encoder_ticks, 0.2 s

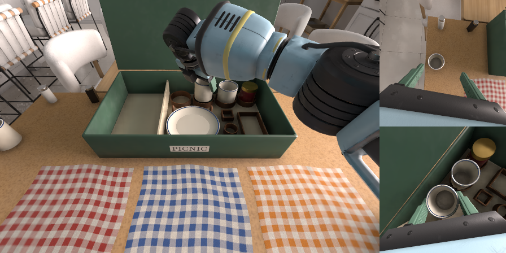R joints 133 -2 -94 51 -112 91 93, 711 -50 85, 38 -31 -87, -65 -76 -1, 65. L joints 151 91 -89 103 -85 86 3, 486 533 183, 46 -10 -88, -18 -98 2, 88. Torso joints 244. Base. Head 0 48. Camera 242 0 391, 67 0 -74, 0 -100 0
3556,2027,978,2626,772,3086,3101,65,3764,3088,1030,3219,1082,3028,2077,88,244,0,0,2048,2047,2595

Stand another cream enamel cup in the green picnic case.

3553,2028,977,2628,770,3083,3104,55,3764,3088,1030,3219,1082,3028,2077,88,244,0,0,2048,2048,2595
